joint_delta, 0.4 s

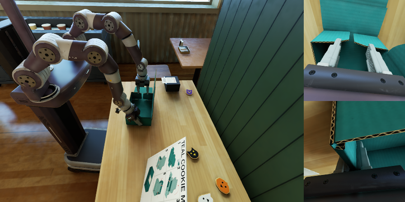R joints -13 48 36 89 13 -22 -2, 499 -106 811, 48 2 -88, -3 100 1, 14. L joints -8 42 35 75 0 27 -83, 488 131 863, 2 0 -100, 100 -1 2, 56. Torso joints 763. Base. Camera 598 -668 1545, -4 72 -69, 100 9 3

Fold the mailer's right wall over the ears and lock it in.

R499523501486506502496510 L501505499496501502498501 T498 B500500500
